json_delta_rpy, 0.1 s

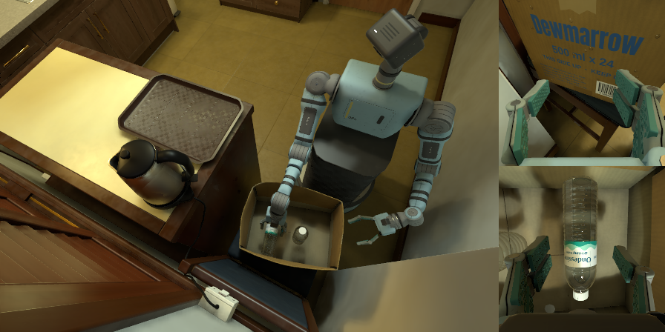R 570 -176 577, 32 -1 -95, 23 -97 9, 82. L 425 160 595, 57 -71 -41, -78 -62 0, 83. Camera 755 -72 1720, -34 -27 -90, -45 89 -10

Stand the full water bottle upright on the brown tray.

{"right": {"position": {"x": 0.9, "y": -0.4, "z": -12.5}}}
